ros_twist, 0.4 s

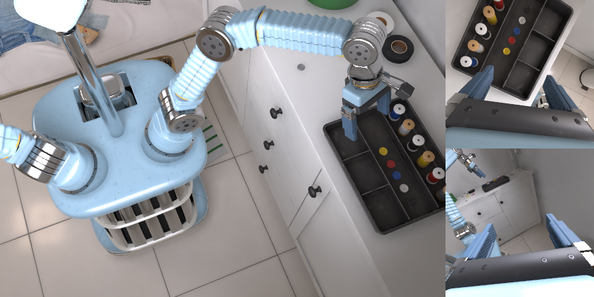R 385 -314 126, 34 91 -23, 92 -37 -13, 94. L 374 559 133, 37 12 -92, 29 -96 0, 94. Camera 690 81 1084, -36 14 -92, 37 93 0

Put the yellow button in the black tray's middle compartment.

finished: true
